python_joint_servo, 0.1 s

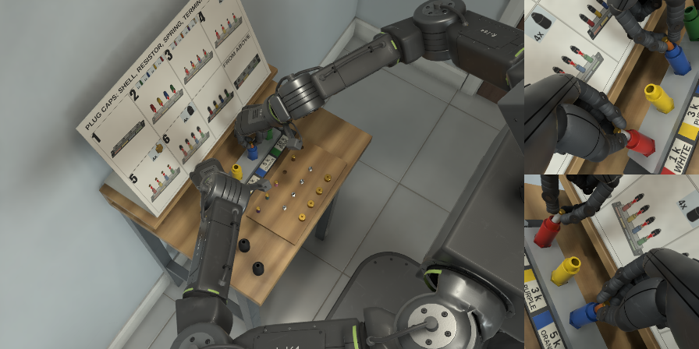R joints 55 30 -78 97 35 -58 42, 531 -30 87, 0 -1 -100, 87 50 -1, 1, tips 12 34 105, 20 47 105, 5 46 105, -8 34 53, -18 33 48. L joints 66 40 -92 100 41 -47 47, 533 92 89, 0 0 -100, -87 50 0, 2, tips 13 -32 104, 20 -47 105, 6 -46 105, -9 -34 53, -18 -33 48. Torso joints 792. Base. Camera 187 399 1189, 24 -32 -92, -83 -56 -2
right.servo_j([0.954, 0.524, -1.359, 1.690, 0.618, -1.010, 0.729])
right.gripper.move(0.001)
right.move_thumb(0.012, 0.034, 0.105)
right.move_index(0.020, 0.047, 0.105)
right.move_middle(0.005, 0.046, 0.105)
right.move_ring(-0.008, 0.034, 0.053)
right.move_little(-0.018, 0.033, 0.048)
left.servo_j([1.151, 0.706, -1.614, 1.748, 0.721, -0.815, 0.816])
left.gripper.move(0.002)
left.move_thumb(0.013, -0.032, 0.104)
left.move_index(0.020, -0.047, 0.105)
left.move_middle(0.006, -0.046, 0.105)
left.move_ring(-0.009, -0.034, 0.053)
left.move_little(-0.018, -0.033, 0.048)
torso.move(0.792)
base.move(0.000, 0.000, 0.000)

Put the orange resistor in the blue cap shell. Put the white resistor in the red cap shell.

right.servo_j([0.950, 0.523, -1.360, 1.685, 0.613, -1.004, 0.729])
right.gripper.move(0.000)
right.move_thumb(0.013, 0.038, 0.103)
right.move_index(0.019, 0.044, 0.104)
right.move_middle(0.005, 0.045, 0.105)
left.servo_j([1.145, 0.704, -1.615, 1.742, 0.715, -0.809, 0.816])
left.gripper.move(0.000)
left.move_thumb(0.013, -0.035, 0.103)
left.move_index(0.020, -0.046, 0.104)
left.move_middle(0.006, -0.045, 0.105)
base.move(0.000, 0.000, -0.001)
